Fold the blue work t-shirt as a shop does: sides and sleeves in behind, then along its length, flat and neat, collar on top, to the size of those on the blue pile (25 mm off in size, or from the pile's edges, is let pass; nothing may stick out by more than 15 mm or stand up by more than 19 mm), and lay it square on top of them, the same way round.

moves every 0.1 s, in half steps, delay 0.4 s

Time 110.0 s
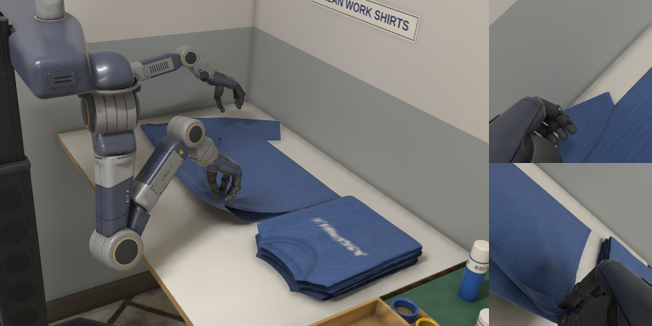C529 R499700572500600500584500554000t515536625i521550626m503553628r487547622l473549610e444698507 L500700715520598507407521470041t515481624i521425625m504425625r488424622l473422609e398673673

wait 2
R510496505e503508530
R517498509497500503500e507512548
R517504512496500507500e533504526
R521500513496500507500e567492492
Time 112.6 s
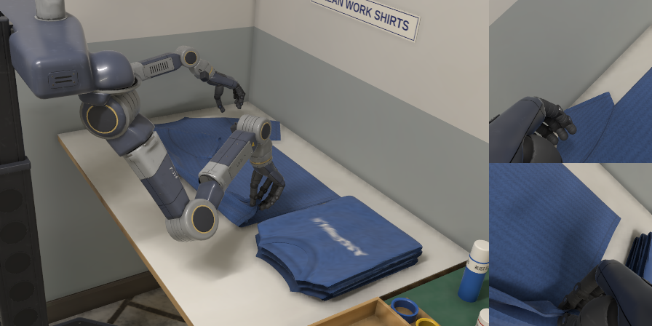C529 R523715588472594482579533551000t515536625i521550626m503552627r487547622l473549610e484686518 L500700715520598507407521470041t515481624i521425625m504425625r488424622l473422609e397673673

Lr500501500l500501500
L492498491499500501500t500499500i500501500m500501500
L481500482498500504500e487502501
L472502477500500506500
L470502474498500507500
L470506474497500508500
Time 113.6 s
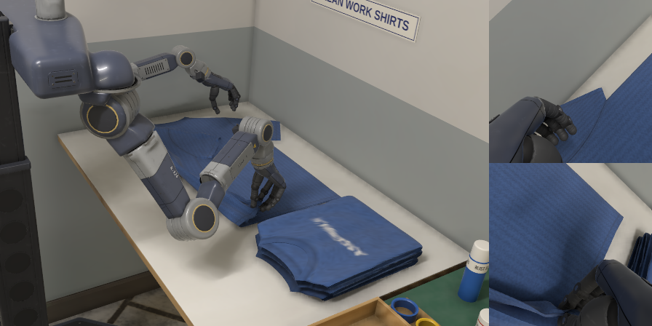C529 R523716588471594482579534551000t515536625i521550626m503552627r487547622l473549610e484686519 L495700711516599505406517470039t515481624i521426625m504426625r488425622l473423609e394675672

L477516478497502508500
L481520480498502510500
L485524478498500510500
L491524481497500508500
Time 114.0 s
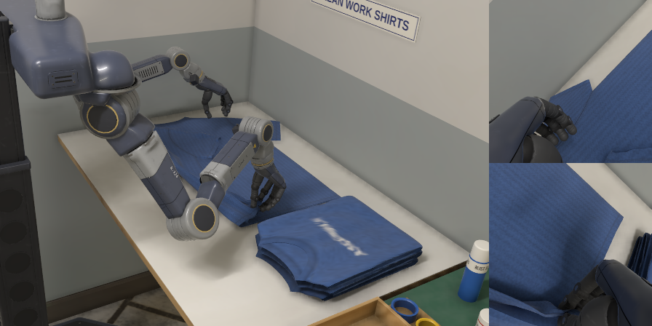C529 R524716588471594482579534551000t515536625i521550626m503552627r487547622l473549610e484686519 L489703705510599503405510469039t515480624i521426625m504426625r488425622l473423609e390678670

L492522486497500506500
L495514491498500504500
hold
hold
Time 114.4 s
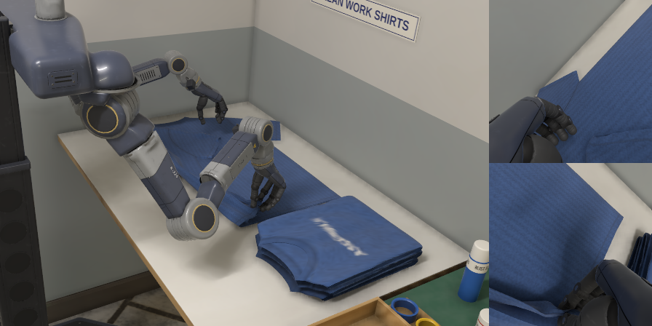C529 R524716588471594482579534551000t515536625i521550626m503552627r487547622l473549610e484685519 L485708701503600501405503470039t515480624i521426625m504426625r488425622l473423609e388680668

L500504497e500496506
L501510499
L503514500
L504518499
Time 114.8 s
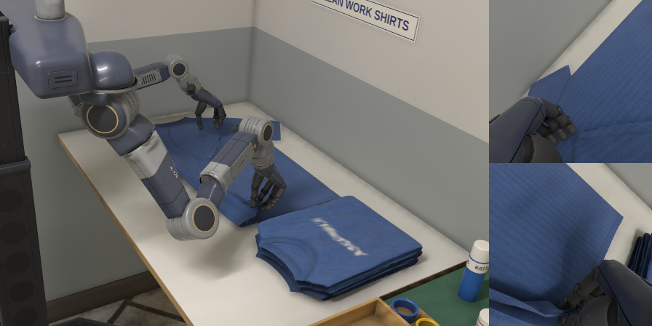C529 R524716588471594482579534551000t515536625i521550626m503552627r487547622l473549610e484685519 L484711699500600500405500470039t515480624i521426625m504426625r488425622l473423609e388681667

L503520497
L503520500
L503520500
L503518500
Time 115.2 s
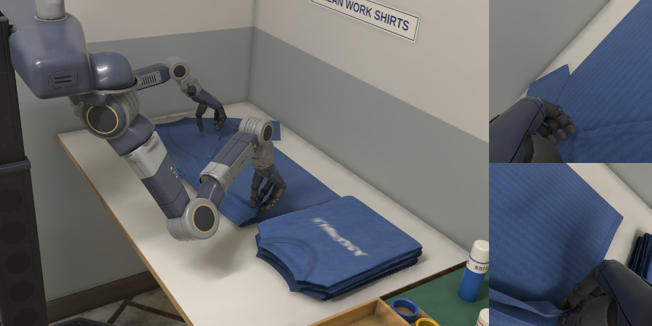C529 R524716588471594482579534551000t515536625i521550626m503552627r487547622l473549610e484686519 L484713699500600500405500470039t515480624i521426625m504426625r488425622l473423609e388681667

L501514499
L501512499
hold
L500502497
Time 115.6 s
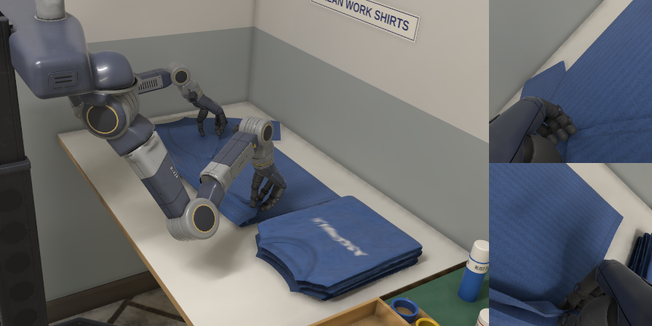C529 R524716588471594482579534551000t515536625i521550626m503552627r487547622l473549610e484686519 L485718699500600500405500470039t515480624i521426625m504426625r488425622l473423609e389682666

hold
hold
L500498500t500496500i500504500m500505500r500505500l500504500
Lt500495500i500505500l500505500
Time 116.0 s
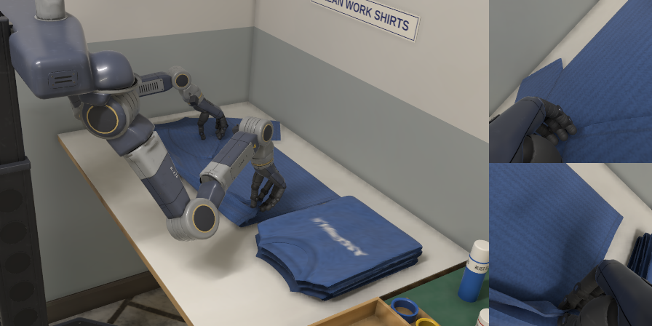C529 R524716588471594482579534551000t515536625i521550626m503552627r487547622l473549610e484686519 L486721699500600500405500470039t515481624i521426625m504426625r488425622l473423609e389683665

L501498499m500505500r500505500l500505500
L501500499t500495500i500505500m500505500r500506500l500505500
L503500500t500495500i500505500m500505500r500506500l500505500
Li500505500m500505500r500506500l500505500
L501498499t500495500i500505500m500506500r500506500l500505500
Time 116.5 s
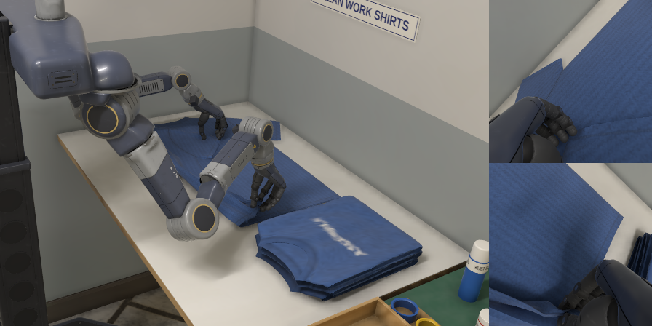C529 R524716588471594482579534551000t515536625i521550626m503552627r487547622l473549610e484686519 L486721699500600500405500470034t515478624i521429625m504429625r488429622l472426609e389682665

L500498500t500495500i500505500m500505500r500506500l500505500
L501500501t500495500i500505500m500506500r500506500l500505500
L503500500t500494500i500506500m500506500r500506500l500505500
Lt500494500i500506500m500506500r500506500l500505500
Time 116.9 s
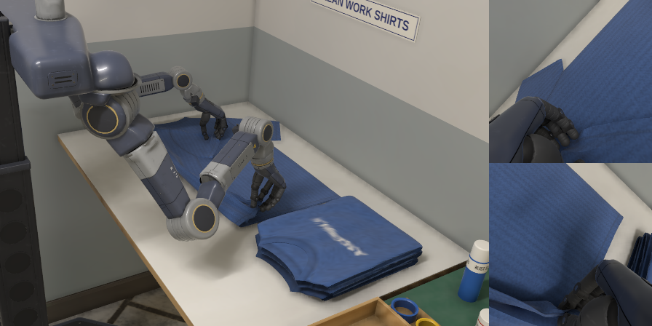C529 R524716588471594482579534551000t515536625i521550626m503552627r487547622l473549610e484686519 L487721699500600500405500470024t515473625i521434625m504435626r488436622l472432609e390682666

L500498500t500493500i500506500m500506500r500506500l500505500
L500498500t500493499i500506499m500506499r500506500l500505500
Lt500493499i500507499m500506499r500506499l500505500
Lt500493499i500506499m500506499l501506500
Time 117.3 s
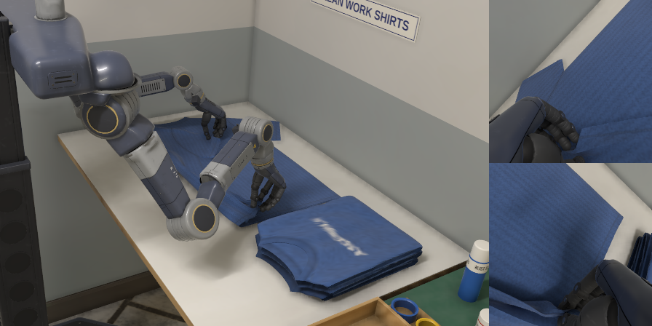C529 R524716588471594482579534551000t515536625i521550626m503552627r487547622l473549610e484686519 L487721699500600500405500470013t515469625i521439626m504442626r488443622l472438609e390682666

Li500505500m500505500l501506500
Lt501497499i500506499r500501500
L499500499t501494499i499504499m500502499l500503500
Lt502479493i498510496m501506496
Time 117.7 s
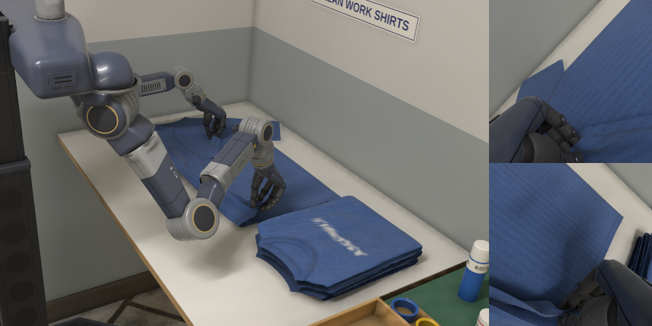C529 R524716588471594482579534551000t515536625i521550626m503552627r487547622l473549610e484686519 L488721700500600500405500470001t515463625i521446626m504448626r487450622l472445609e391682666

Lt504464484i498516492m501510494
Lt506455476i498522489m502513493
hold
Lt507455476
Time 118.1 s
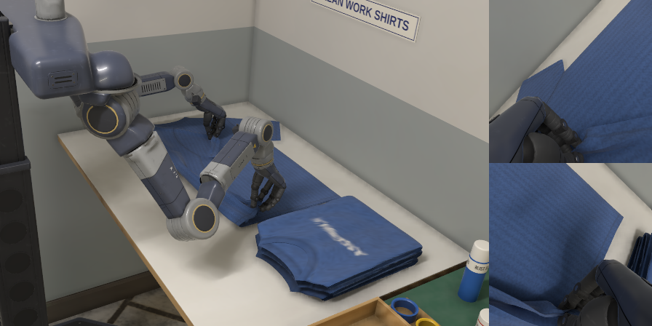C529 R524716588471594482579534551000t515536625i521550626m503552627r487547622l473549610e484686519 L488720700500600500405500470000t515465626i522449626m504451627r487453621l473450609e391682666

L499496499
L496490498
L493482498i498525488
L493478498
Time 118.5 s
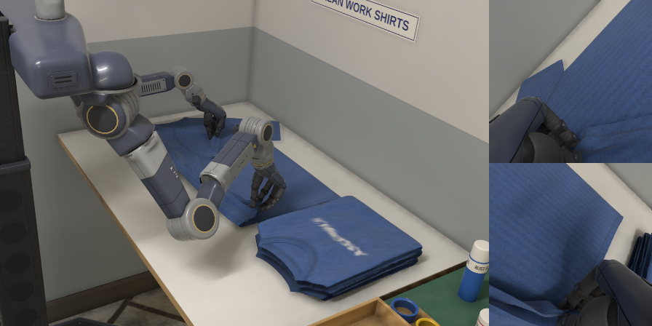C529 R524716588471594482579534551000t515536625i521550626m503552627r487547622l473549610e484686519 L488721700500600500405500470000t514462625i520448626m502452625r487453621l472451609e391682666

L493476498
L490474498
L490474498i498525488
L492476497
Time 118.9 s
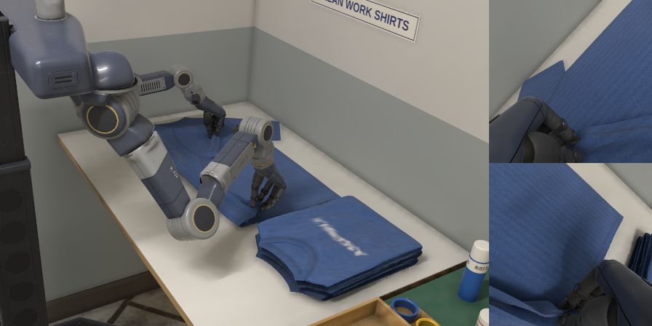C529 R524716588471594482579534551000t515536625i521550626m503552627r487547622l473549610e484686519 L487719699500600500405500470000t514461625i521447626m502452625r487453621l472451609e390682666

L493480498
L493482498
L496488498
hold
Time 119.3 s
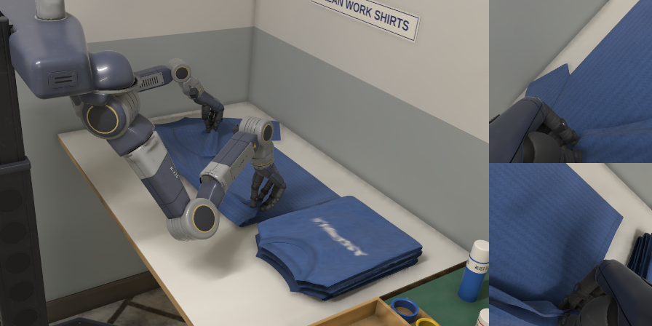C529 R524716588471594482579534551000t515536625i521550626m503552627r487547622l473549610e484686519 L485714699500600500405500470000t514461625i521447626m502452625r487453621l472451609e389681667

L499498499
hold
hold
R494496497 L493490498
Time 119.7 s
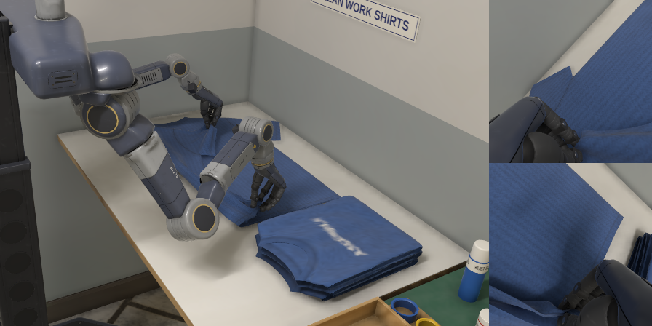C529 R524716588471594482579534551000t515536625i521550626m503552627r487547622l473549610e484686519 L485710699500600500405500470000t515461625i521447626m502452625r487453621l472451609e389680668

R492492494502500496500 L487478498500498500500e493492507
R487488493503500494500 L483468497500496500500e491492508
R485486490503500494500 L482464495500494500500e493494507
R483488488503500494500 L476460495500494500500e491496505
R481488488504500493500 L473458495500494500500e490496507
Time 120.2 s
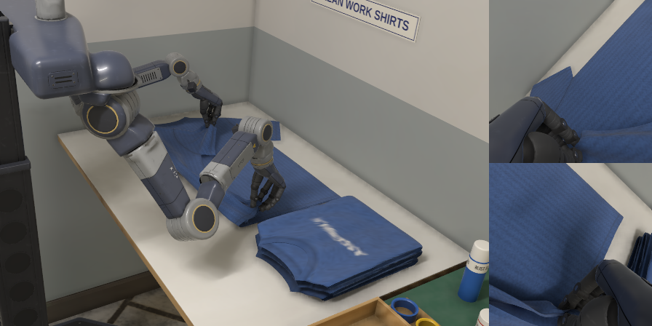C529 R523715588472594482579534551000t515536625i521550626m503552627r487547622l473549610e484686519 L484709699500600500405500469000t515461625i521447626m502452625r487453621l472451609e389680668

R479488487504500493500e479510484 L471458492500494500500e489496505
R478488485504500493500e479510484 L468456489500494500500
R476486484504500493500 L465456486500494500500
R474486484504500493500 L461456485500494500500
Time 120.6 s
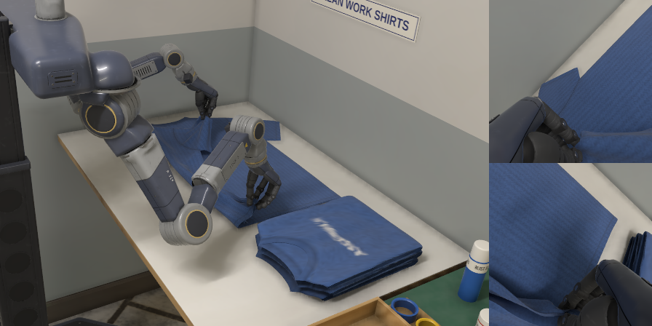C529 R520713586476596485581528552000t515536625i521550626m503552627r487547622l473549610e480688516 L479701698500600500406500466000t514461625i521447626m502452625r487453621l472451609e386679669

R472488482504500493500 L457456483499494501500
R472492482504500493500 L454458480499494501500
R472494482504500493500 L451460477500494500500
R472494482504498493500 L448462474500492500500
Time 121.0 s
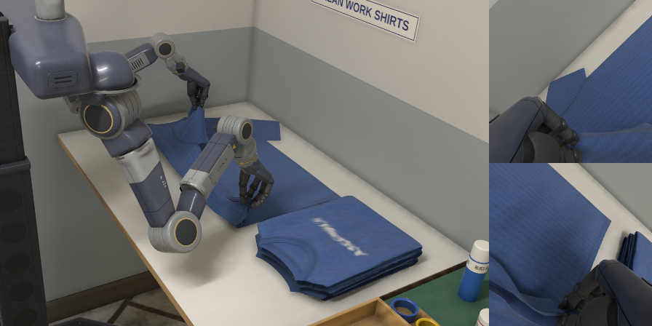C529 R516710583482598488582522553000t515536625i521550626m503552627r487547622l473549610e475691513 L472692696501600500408501461000t514461625i521447626m502452625r487453621l472451609e383679669

R472498479503498492500 L448468474500492503500
R474500481505500490500 L447476473500494503500e476500495
R474502486507500490500 L451482474499494501500e475504491
R476502489506498492500 L455486476500494500500e481506488
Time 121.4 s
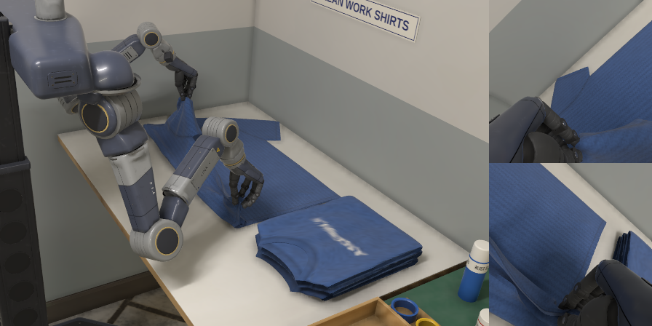C529 R510708580487599492583515553000t515536625i521550626m503552627r487547622l473549610e465695512 L462683692501600500410501456000t514461625i521447626m502452625r487453621l472451609e379679669

R482496490506500492500e363504632 L458488476500494500500e483508488
R486492491506502492500e377486629 L457490475499494501500
R478500488503500492500e401474585 L453492473499494501500
R477504481e428476546 L454494472500494500500
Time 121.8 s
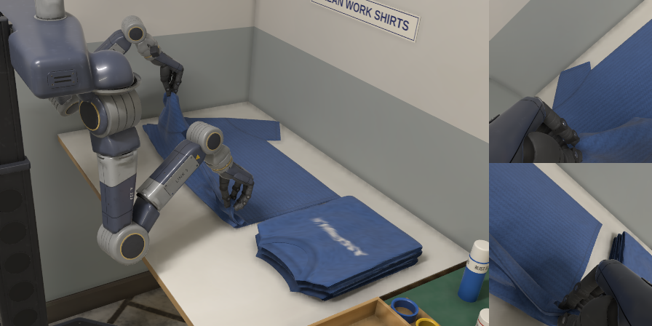C529 R505709577494600497584507554000t515536625i521551626m503552628r487547622l473549610e446699516 L451678686500600500413500452000t514461625i521447626m502452625r487453621l472451609e374680667

R477506481 L456496470500496500500
R481506485 L460502472e474510478
R482508487 L464506476e462504480
R483508488 L470510479e460500480
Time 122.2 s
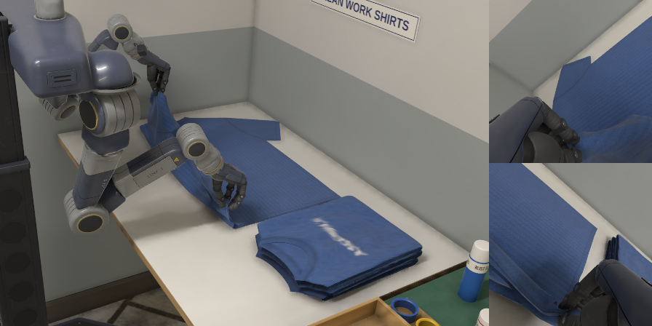C529 R501708575500600500584500554000t515536625i521551626m503552628r487547622l473549610e420697539 L442676681500600500415500447000t514460625i521447627m502452626r487453621l472451609e370683663

R485506490 L474510481e462498480
L485506487e476498489
L495500494
hold
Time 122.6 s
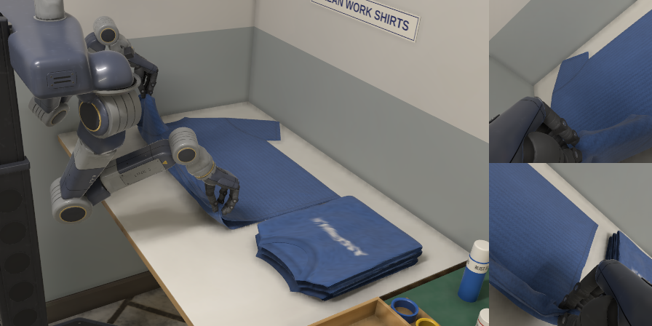C529 R497709572500600500584500554000t515536625i521551626m503552628r487547622l473549610e410693544 L434677676500600500416500446000t514460625i521447627m502452626r487453621l472451609e364686658

hold
L499498499500498500500
R497500497
hold
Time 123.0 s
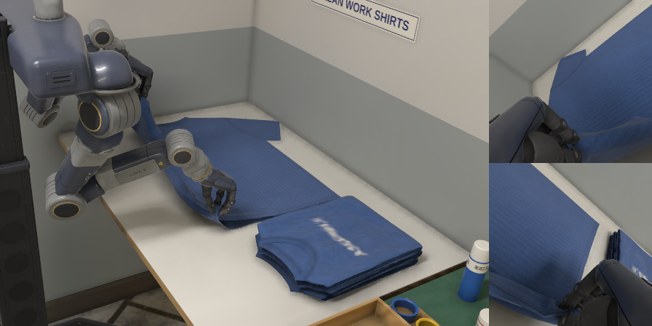C529 R496710571500600500584500554000t515536625i521551626m503552628r487547622l473549610e407691545 L431678674500600500416500447000t514460625i521447627m502452626r487453621l472451609e358685655

hold
hold
hold
R503494500 L511490503
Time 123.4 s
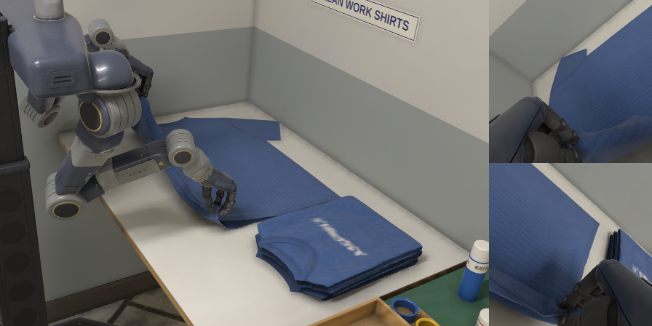C529 R496710571500600500584500554000t515536625i521551626m503552628r487547622l473549610e407691545 L431678674500600500416500446000t514460625i521447627m502452626r487453621l472451609e358685655

R507490502500500503500 L522484512
R510492505 L528488515
R508496503497500503500 L526494514
R507496502497500503500 L525498515
R508496503500500503500 L525498515
R510498505500500503500 L528500515
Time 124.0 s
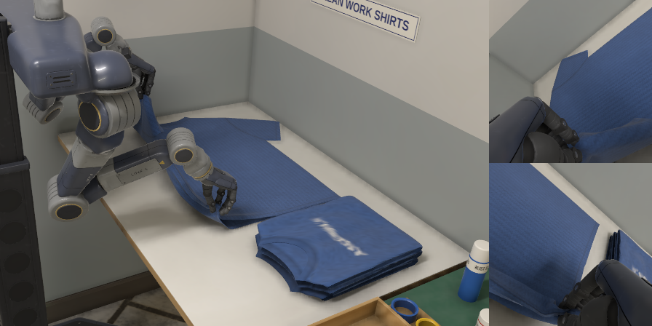C529 R497709571499600500584501554000t515536625i521551626m503552628r487547622l473549610e409693544 L433677675500600500416500446000t514460625i521447627m502452626r487453621l472451609e360683659

R510498505498500504500 L531502515
R510498505 L532504517
R513498505497500503500 L532506519e512488516
R513496507500500503500e573516431 L532508519
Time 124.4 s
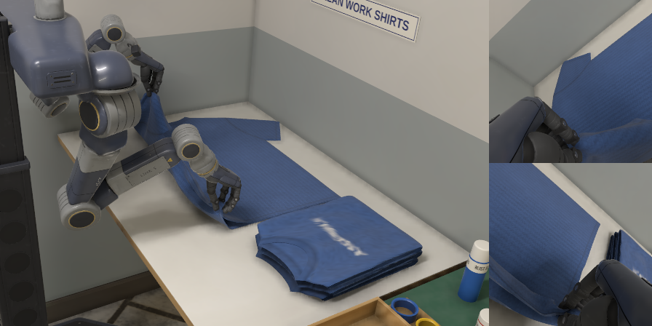C529 R499708573497600498584503554000t515536625i521551626m503552628r487547622l473549610e416696541 L439676679500600500416500446000t514460625i521447627m502452626r487453621l472451609e363681664

R510500505498500504500e589510402 L532510517
R507504502497500506500e601498391 L532512517
R508504500497500506500e603484403 L533514518
R511502506498500504500e580484442 L532516519
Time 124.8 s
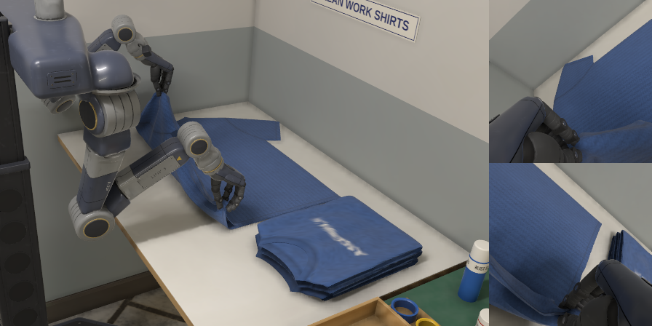C529 R501708574495600497584506554000t515536625i521551626m503552628r487547622l473549610e426699535 L446677684500600500416500446000t514460625i521447627m502452626r487453621l472451609e367678667

R511502506498500504500 L532520519
R510502507498500504500 L529522519
R510502507498500504500 L528524518
R511504506498500504500 L529524516
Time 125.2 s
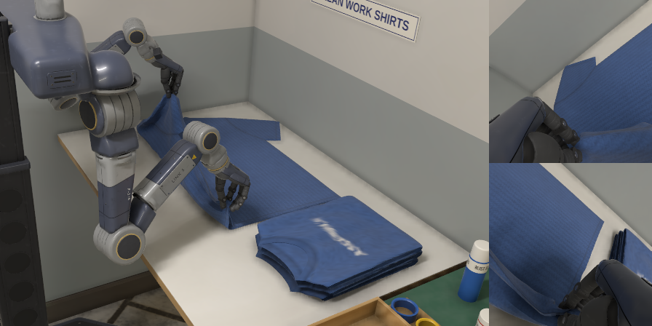C529 R503709575492599494583510554000t515536625i521550626m503552628r487547622l473549610e447699514 L454680688500600500416500446000t514460625i521447627m502452626r487453621l472451609e370677670

R513506505 L528526515
R510506505497500503500 L526528514
R508506506497500503500 L524530513
R510506505498500504500 L522530515
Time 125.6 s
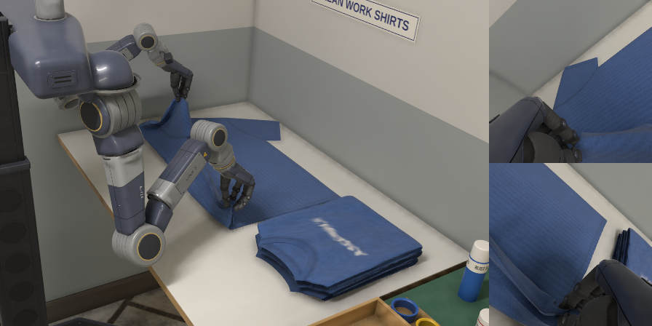C529 R506709577488599492583514554000t515536625i521550626m503552628r487547622l473549610e456697510 L460686693500600500416500446000t514460625i521447627m502452626r487453621l472451609e374677670

R508506503498500504500 L521530513
R508508503498500504500 L518530510
R507508504497500503500 L517532509
R506508503497500503500 L515532508e504502499
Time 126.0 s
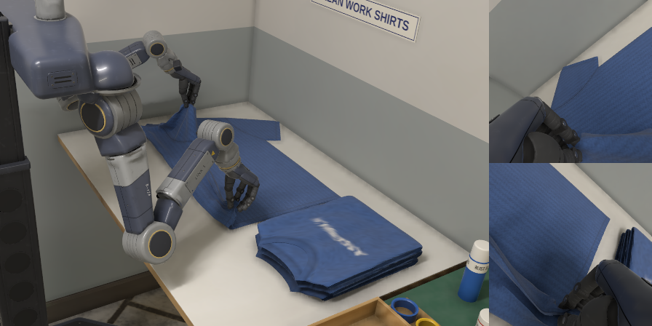C529 R508711579486599490583517553000t515536625i521550626m503552628r487547622l473549610e462695510 L467692697500600500416500446000t514460625i521447627m502452626r487453621l472451609e377678670

R506508503 L513532507
R506508503500500503500 L511530506
R504506502498500504500 L510528505
R504506502 L508528506
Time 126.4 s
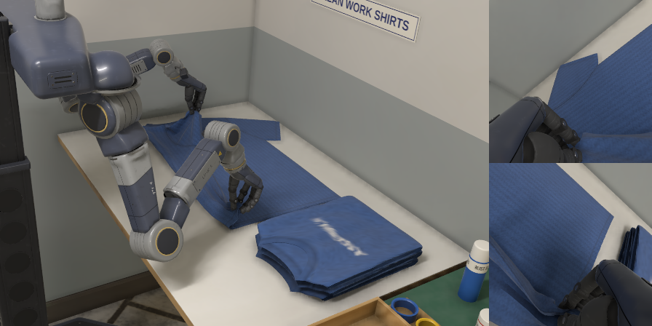C529 R510713580483598489582521553000t515536625i521550626m503552628r487547622l473549610e466694511 L471699700500600500416500446000t514460625i521447627m502452626r487453621l472451609e379679669

R504508502499500501500 L507528504
R503508500499500501500 L506524503
R503506500499500501500 L504520502
R501502499499500501500 L501512499
